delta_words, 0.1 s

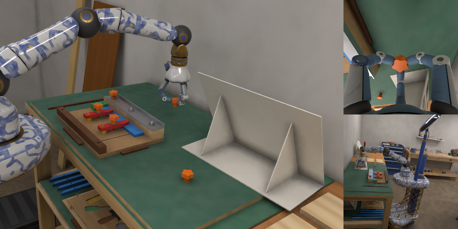R 52 479 1233, 1 100 0, 100 -1 -5, 29, tips 0 -23 131, 19 11 131, -19 11 131. Base. Camera 593, 3 39 92, 100 -8 0

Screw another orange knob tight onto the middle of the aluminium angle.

R left 13 up 4 away 1 ccw 18 close 15t500503499i496497498m505497498 B500500500
